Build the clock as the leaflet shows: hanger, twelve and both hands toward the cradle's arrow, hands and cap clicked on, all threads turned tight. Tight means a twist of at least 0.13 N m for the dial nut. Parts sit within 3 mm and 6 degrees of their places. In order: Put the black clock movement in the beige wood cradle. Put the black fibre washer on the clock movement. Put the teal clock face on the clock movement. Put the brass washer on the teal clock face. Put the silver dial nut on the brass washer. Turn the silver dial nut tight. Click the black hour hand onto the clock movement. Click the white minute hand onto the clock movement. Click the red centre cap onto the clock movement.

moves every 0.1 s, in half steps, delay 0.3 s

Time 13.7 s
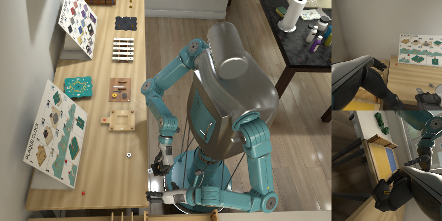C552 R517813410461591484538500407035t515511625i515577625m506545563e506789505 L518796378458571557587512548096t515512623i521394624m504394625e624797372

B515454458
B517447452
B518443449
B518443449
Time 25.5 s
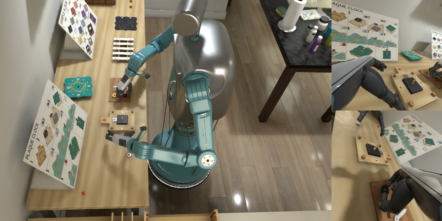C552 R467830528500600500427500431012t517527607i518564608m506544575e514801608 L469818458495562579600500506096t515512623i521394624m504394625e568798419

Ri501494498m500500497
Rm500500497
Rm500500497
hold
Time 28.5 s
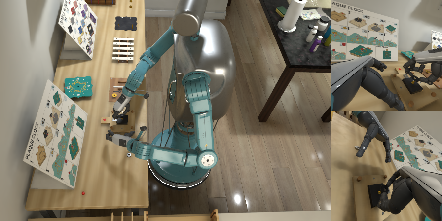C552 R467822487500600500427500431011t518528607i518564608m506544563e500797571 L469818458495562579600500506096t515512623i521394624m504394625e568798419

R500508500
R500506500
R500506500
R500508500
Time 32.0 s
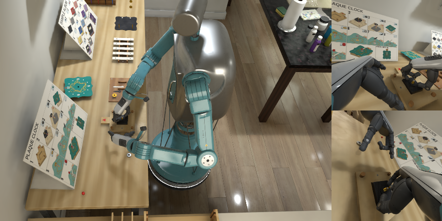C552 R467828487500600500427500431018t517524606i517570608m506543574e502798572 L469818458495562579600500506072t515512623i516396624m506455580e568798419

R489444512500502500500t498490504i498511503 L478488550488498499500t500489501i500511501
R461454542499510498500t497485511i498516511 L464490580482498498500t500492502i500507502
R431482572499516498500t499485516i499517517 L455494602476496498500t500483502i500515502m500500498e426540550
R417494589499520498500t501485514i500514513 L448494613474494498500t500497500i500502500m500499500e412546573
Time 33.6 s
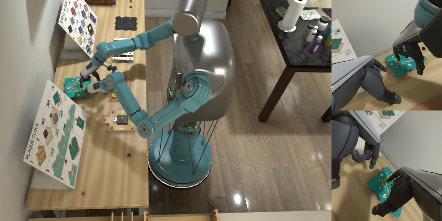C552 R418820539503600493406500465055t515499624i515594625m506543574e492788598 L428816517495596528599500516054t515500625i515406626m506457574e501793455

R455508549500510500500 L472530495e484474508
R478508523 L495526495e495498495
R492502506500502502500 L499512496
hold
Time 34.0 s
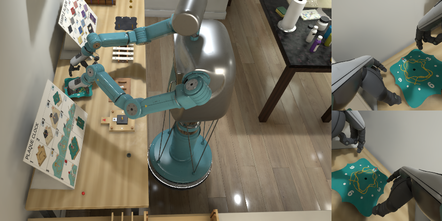C552 R401820556503599490402500478054t515499624i515594625m506543574e487782600 L407817517498599512598500519054t515501625i515406626m506457574e487777467

hold
Lm499507499
hold
hold
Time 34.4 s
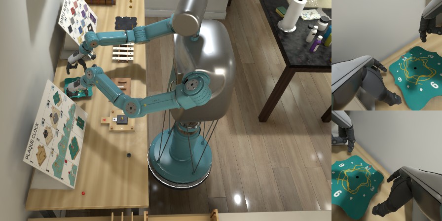C552 R398821559502599489402500481054t515499624i515594625m506543574e486781599 L406821516497599512598500520054t515501625i515406626m506457574e487777466

Lm500504502
hold
hold
hold
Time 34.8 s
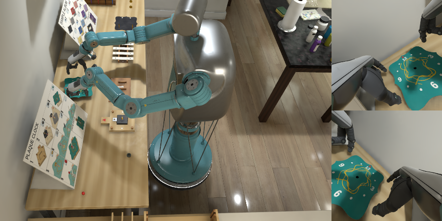C552 R398821559502599490402500481054t515499624i515594625m506543574e486781599 L406821516497599512598500520050t515501625i515406626m505465575e487777466

hold
hold
Rm499498500
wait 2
Rm500498500
hold
Rm500498500
Rm500498499
hold
Rm500498499
Rm500498499
hold
Rm500498500
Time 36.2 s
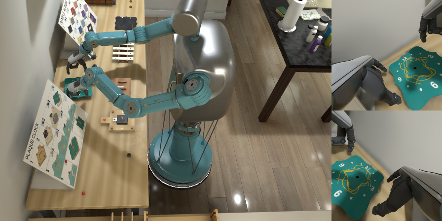C552 R398821559502599489402500481052t515499624i515594625m505538574e486781599 L406821516497599512598500520050t515501625i515406626m506466576e487777466

R500502500 L500502500
R498508500m500499501 L502508499498500500500
R499516498m500499501 L505518497
R499522498 L502524499
R500526498m500499501 L500526498e500500500
R501524496m500499501 L499522504e496494501
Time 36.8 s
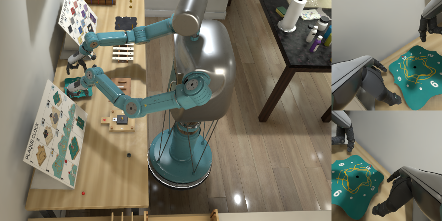C552 R398822559502599489402500481051t515499624i515594625m505536574e486781599 L407822516497599512598500520050t515501625i515406626m506466576e487777466

R501518494m500499501 L499516506e495492503
R502512490 L499510512e496492509
R503504486m500500501 L497504512e495490511
R502502490 L498500508e497494505
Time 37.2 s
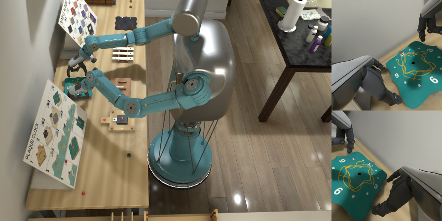C552 R398827559502599489402500481050t515499624i515594625m506535575e487782598 L407827516497599511598500520050t515501625i515406626m506466576e487777466

hold
L501500504
hold
R501498496
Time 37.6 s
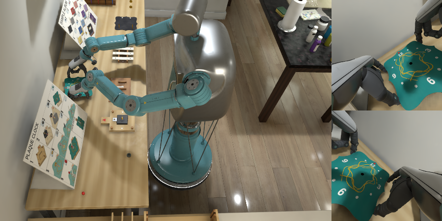C552 R398828557502599490402500481050t514499624i514594625m506534576e487783597 L407828518497599511598500520050t514501624i515406625m506466576e487776468

R501494496 L499494504
R501486496 L501484504e491488494
R507464496500500500500 L507464504e486482480
R520448495 L518448502e491486471
R549458493 L546458499500502498500
R576482492500502498500 L571480497500504498500
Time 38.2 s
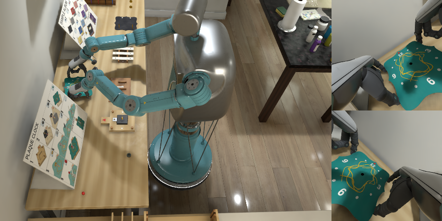C552 R398827557502599490402500481050t513499624i514594625m506534576e487783597 L407827518498599511598500520050t513501624i514406625m506466576e486775467

R591494489500504498500e547532544 L585494496
R591494489 L585494496500504500500
R591496491498502500500 L585494496
R591496489498502500500 L586496494500504498500e522520462
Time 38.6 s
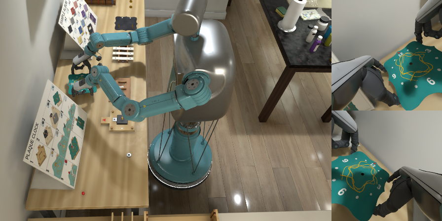C552 R408819556502600490402500482050t513499624i514594625m506534576e492785603 L415819517498599511598500519050t513501624i514406625m506466576e486776458

R592496485499504498500 L587496490500504498500
R590494479 L584496485500504498500
R586496469500502498500 L580496474500504498500
R582496460500504498500 L574496465500506498500
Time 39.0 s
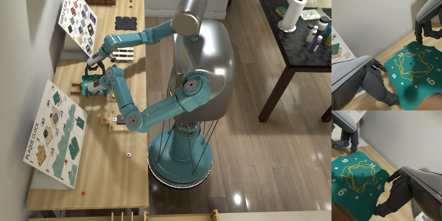C552 R427818555501600490401499484050t513499624i514594625m506534576e502791611 L434818516498599511599501517050t513501624i514406625m506466576e492782449

R575496446 L568496451
R567496436498504500500 L560496440500504500500e533498432
R555496427500504500500 L548496431500504500500
R547498419 L539498425500506498500
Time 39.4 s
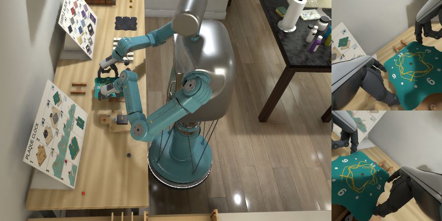C552 R445817550501600490401500487050t513499624i514594625m506534576e510796612 L450817510498599512599500513050t513501624i514406625m506466576e498786439

R537498414500502498500 L530498421
R531498413499504498500 L526498418500504498500
R530496413498504500500 L524498417500504500500
R530496413e487502425 L522498417500504500500
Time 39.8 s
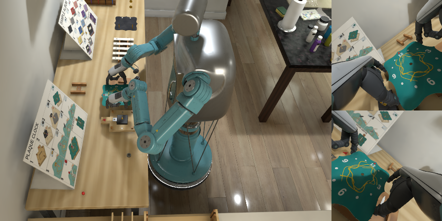C552 R457817535501600490401500490050t513499624i514594625m506534576e511801602 L461817496498599512599500510050t513501624i514406625m506466576e507785423

R530496413500502500500e489498425 L524498417500504500500
R526500418500504500500 L521500423500504500500
R518510445 L514508450
R508518475 L507518481500502500500
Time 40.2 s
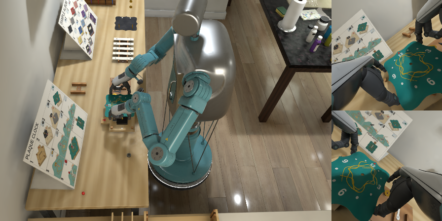C552 R463816517501599490400500493050t513500624i514594625m506534576e509803585 L466817478499599512600500508050t513501624i514406625m506466576e519778406

R502514492 L502514499
hold
hold
hold
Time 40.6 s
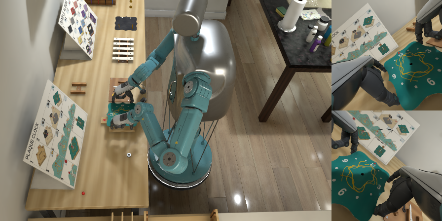C552 R467818506501600490400500495050t513500624i514594625m506534576e509803575 L469819466499599512600500506050t513501624i514406625m506466576e529770397

R500502498 L500502502
R501504496 L500504502
R501506496 L500506502
R501508496 L501508502
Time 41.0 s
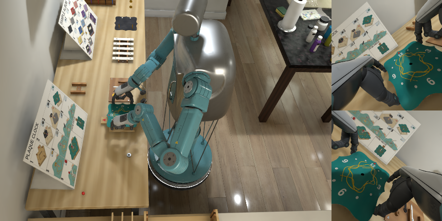C552 R467819506501599490400500495050t513499624i514594625m506534576e510803576 L470819466499599512600500506050t513501624i514406625m506466576e529770397

R500510498 L501510502
R500510498 L501510502
R500508498 L501508504
R500506498 L501506504
